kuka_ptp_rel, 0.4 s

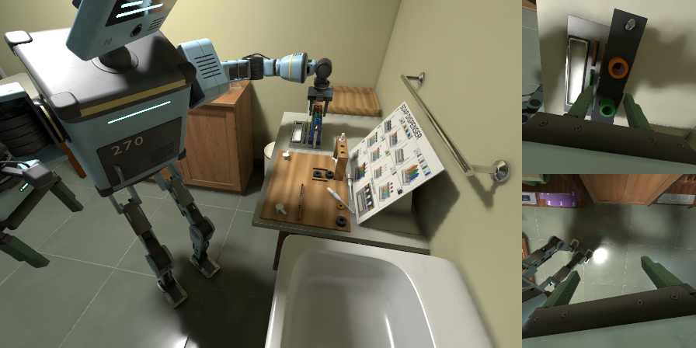R joints 123 70 -69 134 -72 99 -162, 363 -274 296, 10 12 -99, 75 -66 -1, 110. L joints -29 71 64 76 79 -92 -88, 252 758 119, 0 0 -100, 84 55 1, 54. Torso joints 394. Base. Camera 823 -210 657, -54 54 -64, 72 70 -1

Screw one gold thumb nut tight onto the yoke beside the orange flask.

L: PTP_REL {A1 0.11, A2 0.06, A3 1.89, A4 1.15, A5 -0.63, A6 -2.04, A7 0.79}
L: GRIP(54.3)
